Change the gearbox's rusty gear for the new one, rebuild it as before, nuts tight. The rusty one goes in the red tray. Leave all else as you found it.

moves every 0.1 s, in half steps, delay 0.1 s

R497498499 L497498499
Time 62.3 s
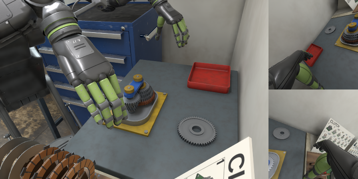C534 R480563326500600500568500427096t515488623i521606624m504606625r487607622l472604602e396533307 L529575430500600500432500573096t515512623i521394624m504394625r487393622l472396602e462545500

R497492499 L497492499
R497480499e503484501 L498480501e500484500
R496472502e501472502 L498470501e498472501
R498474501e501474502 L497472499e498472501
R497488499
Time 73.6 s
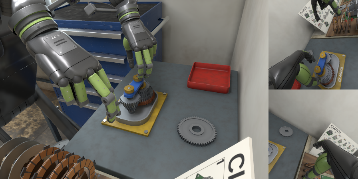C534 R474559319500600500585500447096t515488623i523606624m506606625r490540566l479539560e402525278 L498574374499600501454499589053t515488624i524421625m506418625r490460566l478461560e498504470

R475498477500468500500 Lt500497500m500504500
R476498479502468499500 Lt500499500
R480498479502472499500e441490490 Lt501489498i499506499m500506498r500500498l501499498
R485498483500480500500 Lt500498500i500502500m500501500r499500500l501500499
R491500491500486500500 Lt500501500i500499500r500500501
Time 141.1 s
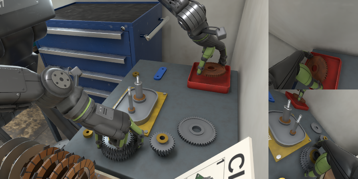C534 R482601331500600501600500504080t515499625i523595626m506595626r490543556l478542551e413513280 L565593405501600501411501454092t515507624i524399625m506400625r490457556l478458551e499516451

L496494502
hold
Lt502474503
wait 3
L498508505
L499522507
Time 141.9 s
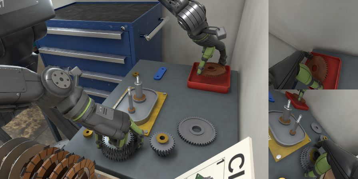C534 R482601331500600501600500504080t515499625i523595626m506595626r490543556l478542551e413513280 L565593405500600501411501454092t516507624i524399625m506400625r490457556l478458551e499516451

L498532505499500498500
L497534504t500474502
L496528502
L496518502
L496506500
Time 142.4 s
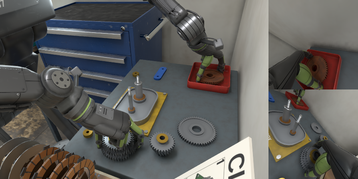C534 R482601331500600501600500504080t515499625i523595626m506595626r490543556l478542551e413513280 L565601406501600501411501454092t516507624i524399625m506400625r490457556l478458551e498521449

hold
hold
hold
L498496501500500500500
Lt499475502i498514503m501513501
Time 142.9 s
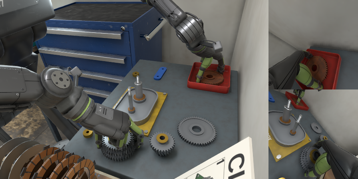C534 R482601331500600501600500504080t515499625i523595626m506595626r490543556l478542551e413513280 L565602406502600501411503454092t516506624i524399625m506399625r490457556l478458551e498522449

hold
hold
L496494502500500500500
Ri498479500
hold
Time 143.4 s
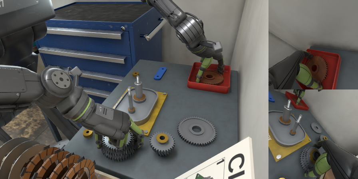C534 R482601331500600501600500504080t515499625i523595626m506595626r490543556l478542551e413513280 L565602405503600502411503454092t515506624i523399625m506399625r490457556l478458551e498522449

hold
L498500501498502501500t500482503i499510502m501509501
L499502503497502504500t500495501i500503501m500503500
Lt500501500i500499500m500499500
L496498502t500502499i500497499m500496500
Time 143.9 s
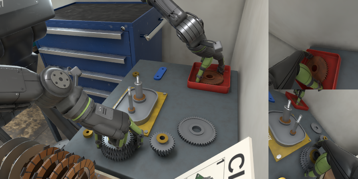C534 R482601331500600501600500504080t515499625i523595626m507594626r490543556l478542551e413513280 L565602405502600501411502454094t515508624i524398625m506399625r490457556l478458551e498522449

L496478502t500503499i500496499m500495500
L496452502498502501500m500496500
L493424495498504501500r500501502l500501501
L489414483500510500500t500502500r500500504l501502505
L480444461500522500500r500501504l500501503e504468500
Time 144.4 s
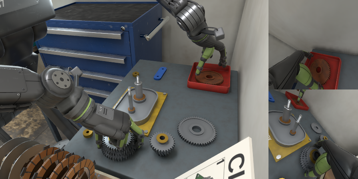C534 R482601331500600501600500504080t515499625i523594626m507595626r490543556l478542551e413513280 L565591404501600500410501456096t515511623i524394624m506394625r490458557l478459552e499517453

L471480443500530500500r500503504l501501505e502486486
L467504431500534500500r500502504l501501504e499502476
L469510430500534500500r500502504e499508471
L468512433500534500500t501500500r500500502l500500502e497508472
L467510436498534501500r500500502l500500501e497508472
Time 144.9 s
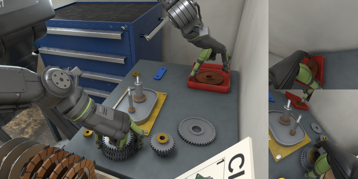C534 R482601331500600501600500504080t515499625i523595626m507595626r490543556l478542551e413513280 L558588388501600501401501484096t515513623i524394624m506394625r490460564l479461558e500513450

L466510434497536499500
L467512436499536498500
L469512435500534500500
L468512433498534501500
L468510433497534499500e494510458
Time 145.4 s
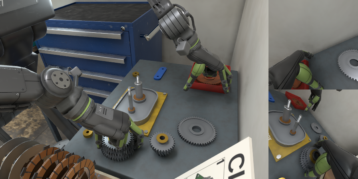C534 R482601331500600501600500504080t515499625i523594626m507595626r490543556l478542551e413513280 L549592369501600500401501517096t516513623i524394624m506394625r490460565l479461559e499516442

L468510433499534498500e492508457
L468510433500536500500e489512456
L467512436498534501500e487514457
L468510438497534499500
L470510441497532499500
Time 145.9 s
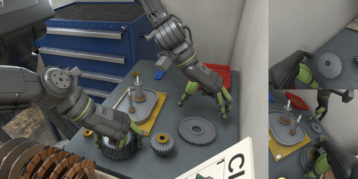C534 R482601331500600501600500504080t515499625i523594626m507595626r490543556l478542551e413513280 L541596350501600500412501547096t516513623i524394624m506394625r490460565l479461559e496518431

L476506454498524501500
L484504468500516500500
L491500487499508498500
L495498498
hold
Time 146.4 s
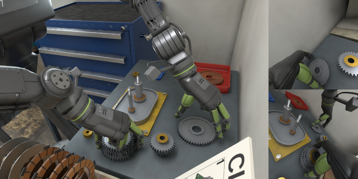C534 R482601331500600501600500503080t515499625i523594626m507594626r490543556l478542551e413513280 L537598340501600499421501562096t516513623i524394624m506394625r490460565l479461559e493521424

L500498504500500500500
hold
hold
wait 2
L496496506
hold
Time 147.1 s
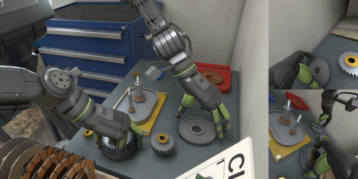C534 R482601331500600501600500504080t515499625i523594626m507594626r490543556l478542551e413513280 L537598341501600500421501562096t516513623i524394624m506394625r490460565l479461559e493521424

hold
hold
hold
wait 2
L497510504
L496524505498502501500
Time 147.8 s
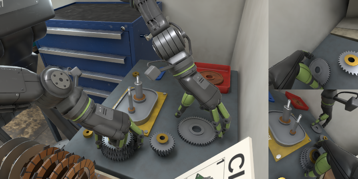C534 R482601331500600501600500504080t515499625i523594626m507594626r490543556l478542551e413513280 L537598341501600499421501562096t516513623i524394624m506394625r490460565l479461559e493521424

L496528505
L497522504
L499510503
hold
Ri499479500m500481498
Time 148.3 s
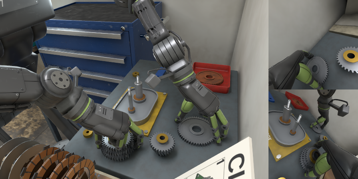C534 R482601331500600501600500504080t515499625i523594626m507594626r490543556l478542551e413513280 L537603341501600499422502563096t516513623i524394624m506395625r490460565l479461559e492525423

Lm500499500
Lt499492501i500505501m500506500
L496502505t499487501i500512501m500512500
Lt500495502i500512501
Lt501492503i500501501m500502501
Lt501489504i499501502r500499498l500500499
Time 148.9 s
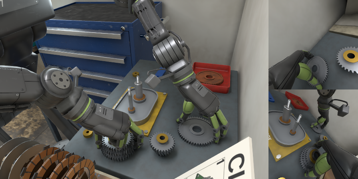C534 R482601331500600501600500504080t515499625i524594626m507594626r490543556l478542551e413513280 L537603341501600499422502563094t515510622i524400625m506400624r490460565l479461559e492525423

Lt501485502i499505501m500502501l500500497
Lt500486502i499509501m500505501r500500497
Li500510502m500507501r500500497
Lt500485502i500510502m500507501l500499498
hold
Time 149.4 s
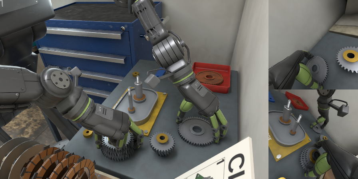C534 R482601331500600501600500504080t515499625i524594626m507594626r490543556l478542551e413513280 L537603341502600498422502563093t515507624i524399625m506399625r490460562l479461556e492525423

Lt500482503i499510502m500508501r499499498l500499498
hold
L496500505t500480503i499511502m500509501r500499498l500500498
L496496505t500479502i499512502m500510501r500499498
L496492505t500478502i499513502l501500499
L496488505t500477502i499514502m500512501
L493476508t501476502i499515502r500499499l500499499e507482505
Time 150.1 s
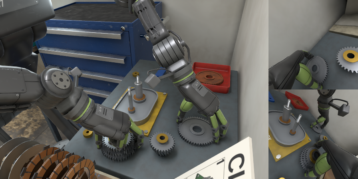C534 R482601331500600501600500504080t515499625i524594626m507594626r490543556l478542551e413513280 L537603341501600499422502563092t515507624i523399625m506399625r490458558l478459553e492525423

L487466514t501474502m500512500r500499498
L480460522
L471458526500502500500
L468454530500504500500
L466458531
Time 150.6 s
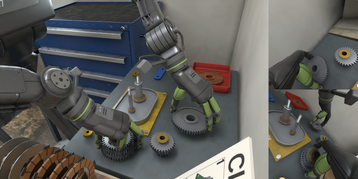C534 R482601331500600501600500504080t515499625i524594626m507594626r490543556l478542551e413513280 L532595345501600499422501563092t515507624i523400625m506400625r490457556l478459552e496519430

L464458532501502502500
L464458532501504502500e511470535
L464458532e509470536
L465460533502502499500e507474532
L466460531500502500500e506476529
